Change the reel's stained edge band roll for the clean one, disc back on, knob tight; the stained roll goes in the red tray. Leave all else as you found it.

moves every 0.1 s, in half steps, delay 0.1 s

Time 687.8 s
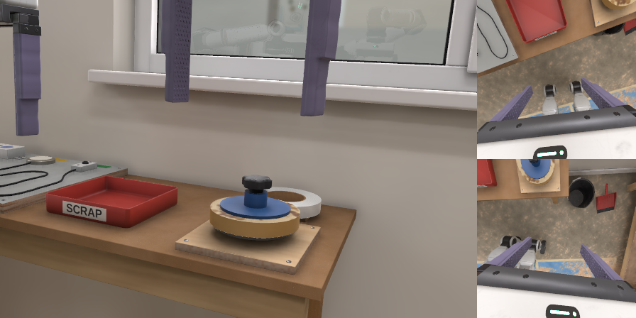C510 R501505347500600500585500447128e503433272 L423519392500600500585500447128e358467427

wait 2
R504500499500502500500
R509498494502506499500
R513496490502512499500
R516498485502516499500e495502483
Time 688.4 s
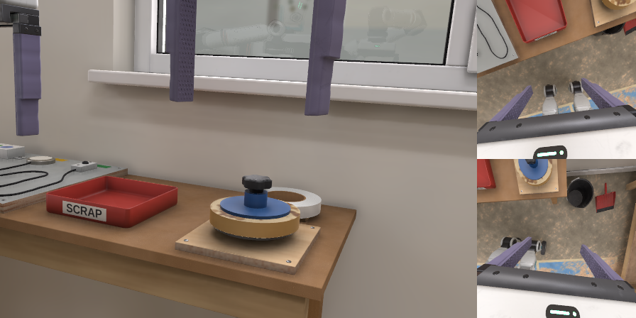C510 R503504346500600501582500443128e503434270 L423519392500600500585500447128e358467427

R521498483503518501500e495502476
R524496480503522501500e496508474
R527496476504526500500e496514469
R528500474505530502500e495516465
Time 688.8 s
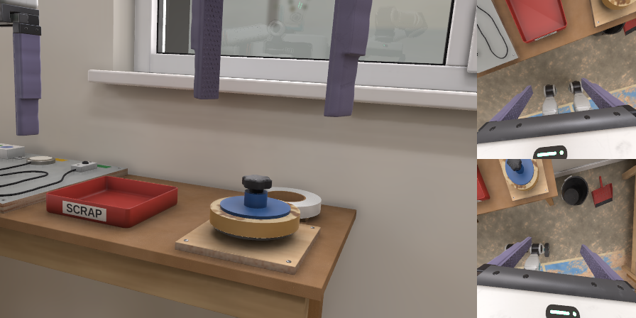C510 R508504342500600504571503430128e502436264 L423519392500600500585500447128e358467427

R530502471505532502500e495518465
R530504471504534505500e495522465
R527506470505534507500e497528465
R525510471506536509500e497532465
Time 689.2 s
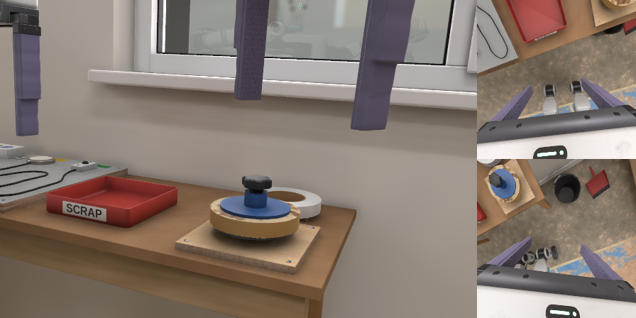C510 R515505334497600509547510412128e502441256 L423519392500600500585500447128e358467427

R520516475506538509500e498536467
R515520479506538510500e499542470
R510524483505536513500e501546476
R508528488504534516500e503548481
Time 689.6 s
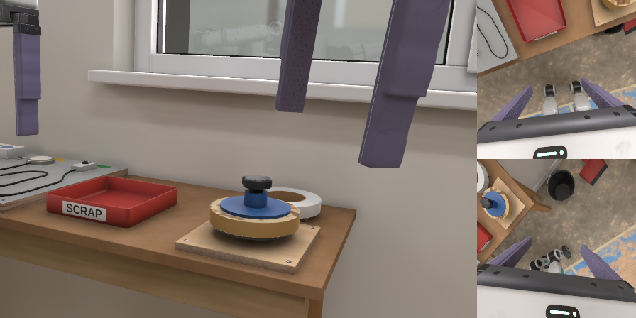C510 R518509330492599515523516404128e501451249 L423519392500600500585500447128e358467427

R502530495504534516500e507552491
R495532504502532516500e509554496
R490532513500528517500e512554504
R487532520500526517500e515552511
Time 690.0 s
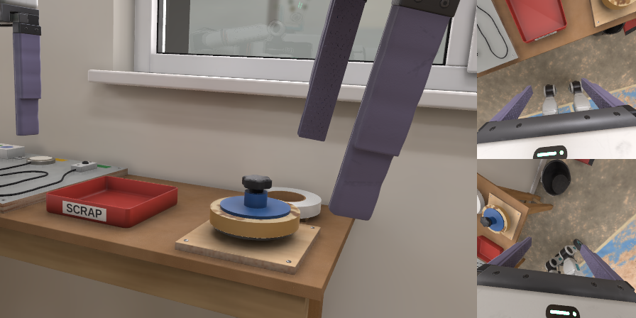C510 R517516331483596520496520402128e503463248 L423519392500600500585500447128e358467427

R483530528500524517500
R480526536498522516500
R477524539494518513500
R476520542494516511500e521540543
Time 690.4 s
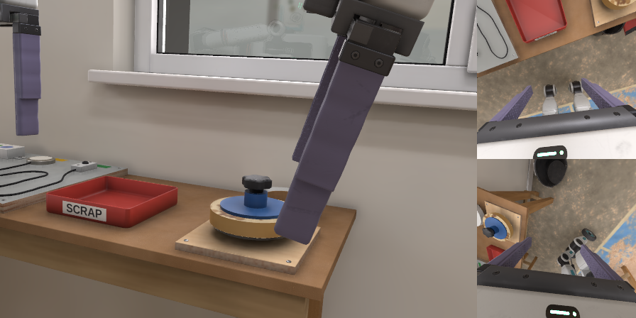C510 R512522340474594521476515404128e507474254 L423519392500600500585500447128e358467427

R476514544493514509500e519514542
R477508546491512506500e519502544
R477506546490510502500e519500548
R480502542489510500500e516498547
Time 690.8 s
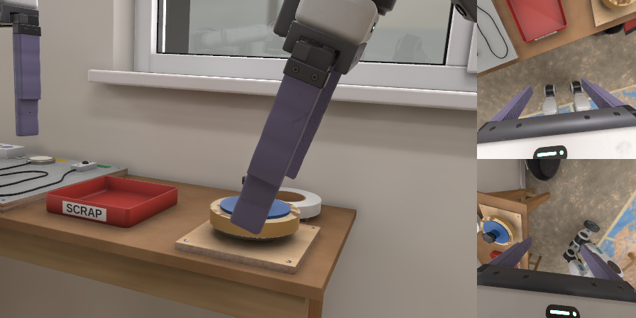C510 R508524348473595517468508406128e511476265 L423519392500600500585500447128e358467427

R483498539490510497500e515490548
R486496536490510495500e513486549
R489492532490508491500e511482543
R494490528489508489500e509478544
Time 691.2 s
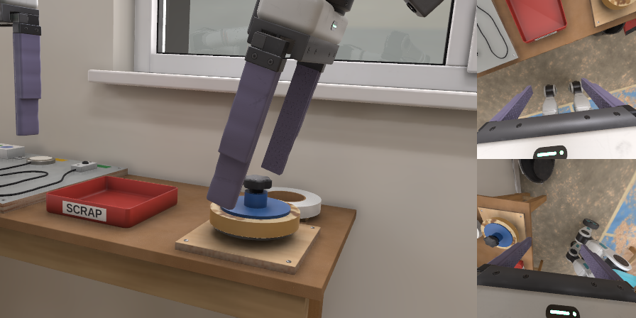C510 R505523356477597511461502408128e514473276 L423519392500600500585500447128e358467427

R497488525489510489500
R500488522491510488500
R503488518493508488500
R506486515493508488500
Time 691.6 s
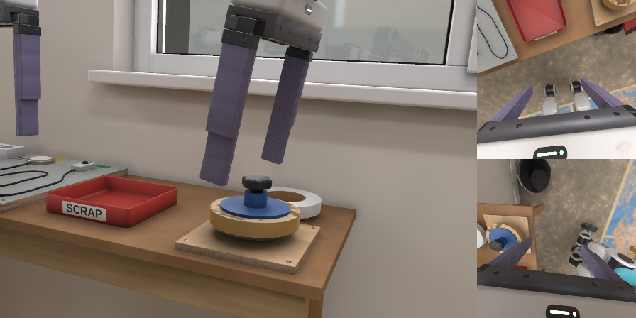C510 R505521361487599505455499411128e515471284 L423519392500600500585500447128e358467427

R506486510493508488500
R507486508495508487500e496448512
R507488508496508489500e496434506
R509486505496506491500e496458506
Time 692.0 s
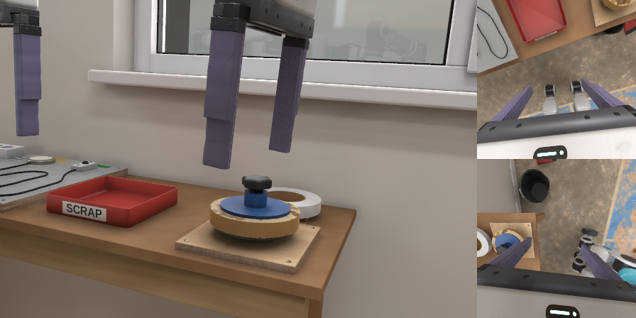C510 R506517363496600501449499414128e515462289 L423519392500600500585500447128e358467427

R506492504498504494500e497482510
R505496502499502496500e499492503
R503498501499502498500
R500498500
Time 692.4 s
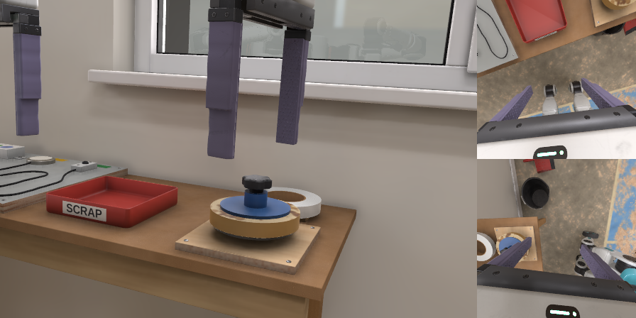C510 R507516364500600500447500415128e514459290 L423519392500600500585500447128e358467427

hold
hold
B501500501
B509500508
B524500520
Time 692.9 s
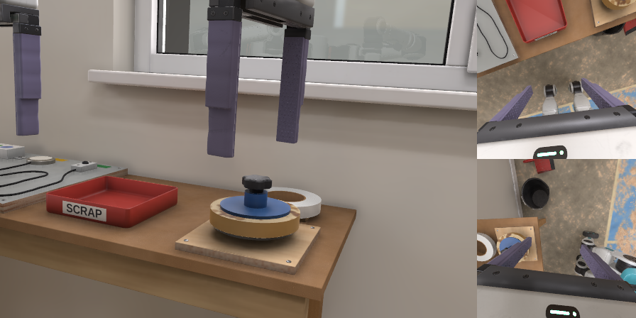C510 R507516368500600501448500414128e515459292 L423519395500600500586500448128e358467427

R500502506 B539501533
B549502541
L499502503 B551502542
B545502538
